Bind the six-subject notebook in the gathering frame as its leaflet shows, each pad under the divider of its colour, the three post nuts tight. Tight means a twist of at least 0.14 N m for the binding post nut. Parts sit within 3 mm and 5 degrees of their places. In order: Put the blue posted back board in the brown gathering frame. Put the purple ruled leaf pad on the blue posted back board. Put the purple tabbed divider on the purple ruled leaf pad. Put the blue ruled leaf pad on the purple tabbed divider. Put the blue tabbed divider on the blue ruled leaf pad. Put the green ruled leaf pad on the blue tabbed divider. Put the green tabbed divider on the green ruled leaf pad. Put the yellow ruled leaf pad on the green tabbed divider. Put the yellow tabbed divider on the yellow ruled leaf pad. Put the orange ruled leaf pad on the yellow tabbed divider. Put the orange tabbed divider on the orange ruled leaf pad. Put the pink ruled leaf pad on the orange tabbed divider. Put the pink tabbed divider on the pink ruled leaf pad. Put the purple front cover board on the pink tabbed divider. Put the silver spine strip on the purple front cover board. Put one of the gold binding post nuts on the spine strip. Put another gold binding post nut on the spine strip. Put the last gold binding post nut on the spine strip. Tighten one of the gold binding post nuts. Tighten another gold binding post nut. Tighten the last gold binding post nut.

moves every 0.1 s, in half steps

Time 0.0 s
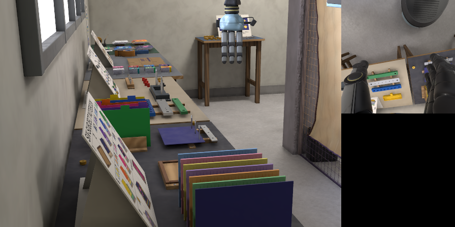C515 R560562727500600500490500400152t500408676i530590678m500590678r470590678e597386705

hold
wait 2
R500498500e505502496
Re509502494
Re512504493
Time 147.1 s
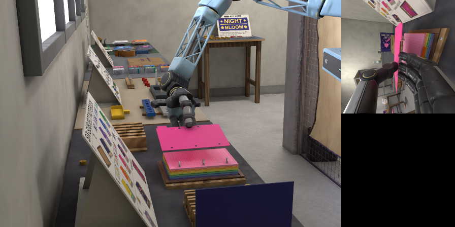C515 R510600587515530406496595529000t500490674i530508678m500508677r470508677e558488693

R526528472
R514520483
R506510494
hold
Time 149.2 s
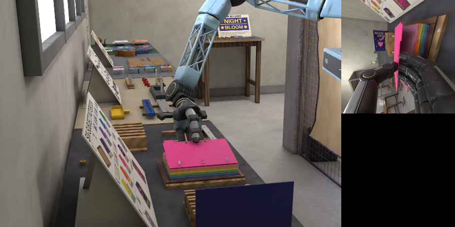C515 R514609583515534407495594534000t500490674i530508678m500508677r470508677e556493691

Rt500505498i500497499m500497499r500497499
Rt500499500i500501500m500501500r500501500
hold
Ri500501500m500501500r500501500
Rt500499500i500501500m500501500
Rt500498500i500502500m500502500r500502500
Rt500498499r500502499
hold
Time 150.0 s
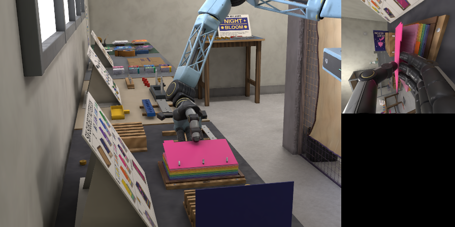C515 R514609583515534407495594534002t500486675i530512678m500512678r470512678e556493691

Rt500500499r500501500
Rt500501500
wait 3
R501500503
R499502509
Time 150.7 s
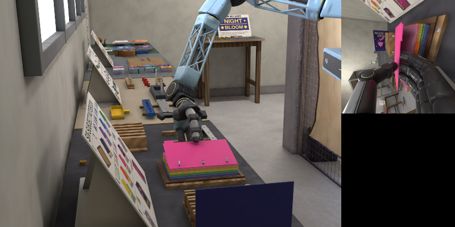C515 R514609583515534407495594534002t500487674i530512678m500512678r470513678e556493692

R498504513
R497506519
R496506524
R495500533
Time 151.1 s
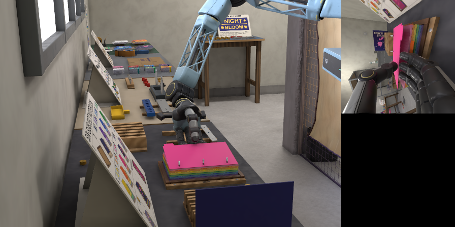C515 R513610588515534407495594534002t500487674i530512678m500512678r470513678e556493693

R494490537501500503500
R497476522504496515500t500499501i500501500m500501500
R502466497509492530500t500498501i500502500r500501500
R507460464512486547500t500497501m500502500
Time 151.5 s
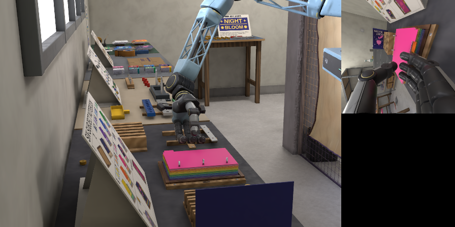C515 R513605590513540409480591537004t500486675i530513678m500513678r470513678e559487695

R509458443516480559500
R511458423517476564500
R514458408518472566500
R518462399518468563500
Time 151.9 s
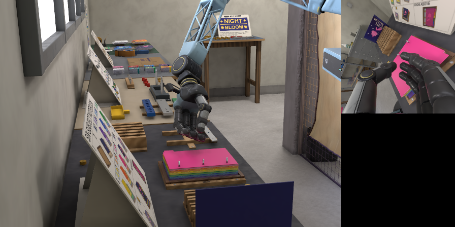C515 R515598574507555417436567538007t500484675i530514678m500514678r470514678e562475690

R518464391519466561500
R519468387520464560500
R519470383518462558500
R520472381519458554500
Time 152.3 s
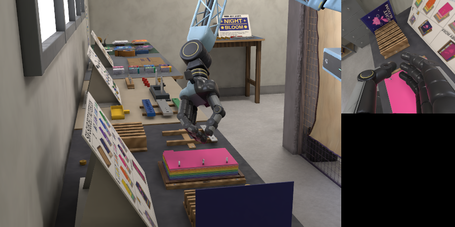C515 R519592551503567426407529523007t500484675i530514678m500514678r470514678e560465675

R518474381520456552500
R518474381520454550500e500450372
R520476381519454547500e504460377
R518478384520452542500e507464372
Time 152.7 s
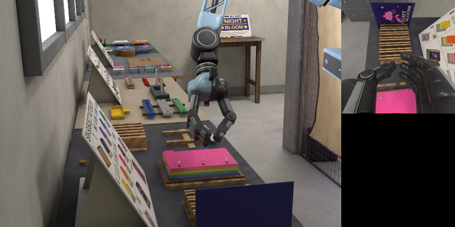C515 R523587527501577436400494492007t500484675i530514678m500514678r470514678e559455649

R516478383521452541500e513466366
R519482383522450539500e514478372
R519480383523446537500e513492381
R518482384524444536500e511504384
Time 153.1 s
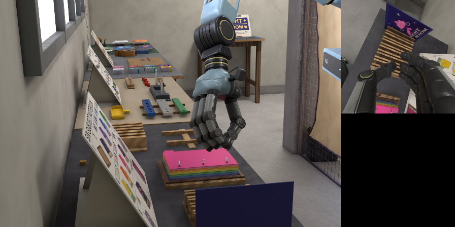C515 R526583503501586449415474454007t500484675i530514678m500514678r470514678e561451624

R516486383524442533500
R518486381525440531500
R518488384524438528500
R516490390526436525500
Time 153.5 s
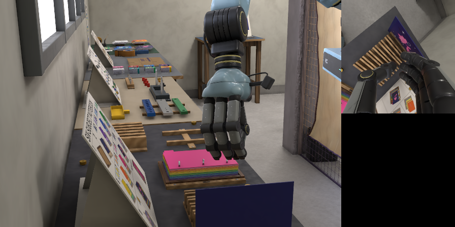C515 R530581479501594465450470419007t500484675i530514678m500514678r470514678e563456600

R514496398527436521500
R513498410526440518500
R513502424524444514500
R509504443519450511500
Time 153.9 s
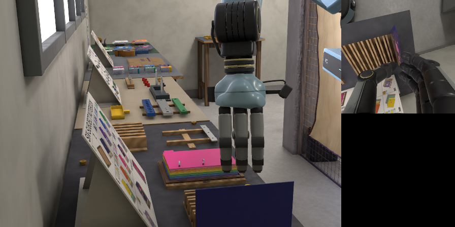C515 R532580462501599483492484402007t500484675i530514678m500514678r470514678e566469577

R506508463517458507500
R504508476514468505500
R502508487509476504500
R502506494505486503500
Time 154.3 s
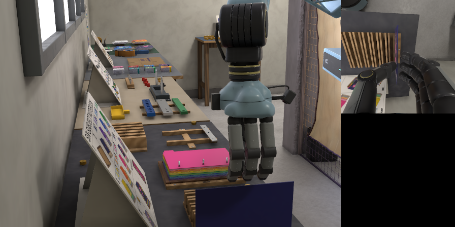C515 R533582457501600492514492401007t500484675i530514678m500514678r470514678e568477567

R500502500503494502500
hold
R500500500
hold
R500506500
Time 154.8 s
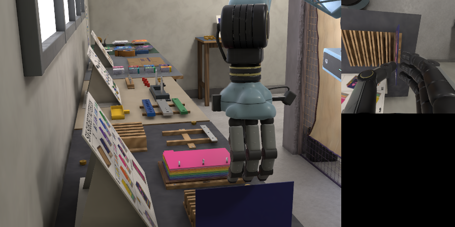C515 R533582457501600494515493401007t500484675i530514678m500514678r470514678e569478565

R502518501502500501500
R502528501503500499500
R502530501503500499500
R499526502
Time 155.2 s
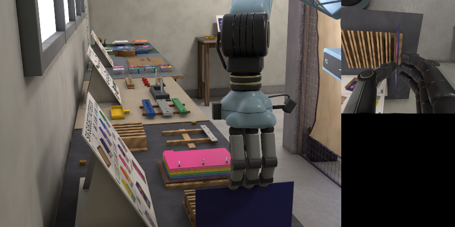C515 R533586457501600495515495401007t500484675i530514678m500514678r470514678e569480564

R500520500
R500514500
R502510501
hold
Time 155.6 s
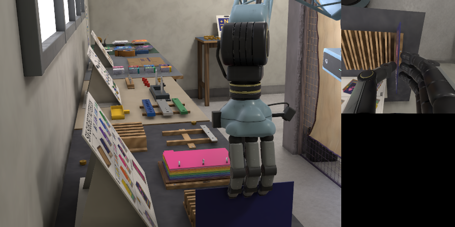C515 R533590457501600495515495401007t500484675i530514678m500514678r470514678e569482563

hold
hold
Rt500502500i500496500m500497500r500497500
Rt500504500i500495500m500495500r500496500
Ri500495500m500495500r500496500
